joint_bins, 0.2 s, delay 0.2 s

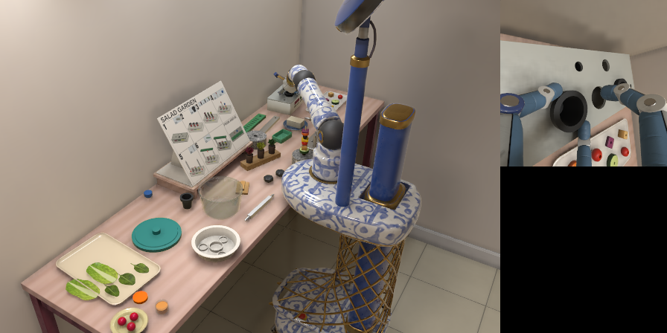R joints 40 72 -23 46 34 16 49, 587 -638 961, 44 -63 -64, -53 -76 38, 56, tips 0 -38 147, 28 16 146, -33 20 147. Torso joints 590. Base. Camera -552 1539 2074, 45 -71 -55, -84 -54 0

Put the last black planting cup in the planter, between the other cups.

128 128 128 128 128 128 128 127 128 127 128 131 129 128 127 129 128 128 128 128 128
